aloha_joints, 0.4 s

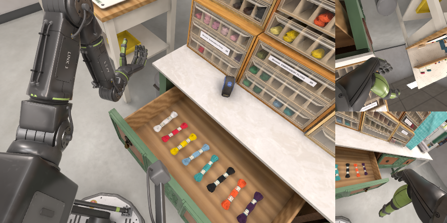R joints 127 18 -91 104 -90 89 -94, 426 10 448, 0 0 -100, 100 0 0, 96, tips 15 -12 123, 21 106 124, 4 106 125, -13 107 122, -28 104 102. L joints -10 130 -64 136 -1 -97 11, 165 668 366, 3 81 58, -45 -51 73, 61, tips 15 -9 125, 21 -85 125, 4 -85 126, -13 -86 122, -28 -88 109. Torso joints 335. Camera 354 13 892, -3 56 -83, 100 8 2
[-0.174, 2.273, -1.126, 2.372, -0.014, -1.694, 0.191, 0.64, 0.015, -0.009, 0.125, 0.021, -0.085, 0.125, 0.004, -0.085, 0.126, -0.013, -0.086, 0.122, -0.028, -0.088, 0.109, 2.218, 0.313, -1.589, 1.816, -1.573, 1.554, -1.638, 1.00, 0.015, -0.012, 0.123, 0.021, 0.106, 0.124, 0.004, 0.106, 0.125, -0.013, 0.107, 0.122, -0.028, 0.104, 0.102, 0.335]

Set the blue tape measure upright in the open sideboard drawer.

[0.135, 2.163, -0.686, 2.347, 0.480, -1.880, 0.310, 0.64, 0.015, -0.008, 0.125, 0.021, -0.085, 0.125, 0.004, -0.085, 0.125, -0.013, -0.087, 0.122, -0.028, -0.088, 0.109, 2.218, 0.313, -1.589, 1.816, -1.573, 1.554, -1.638, 1.00, 0.015, -0.012, 0.123, 0.021, 0.106, 0.124, 0.004, 0.106, 0.125, -0.013, 0.107, 0.122, -0.028, 0.104, 0.102, 0.335]
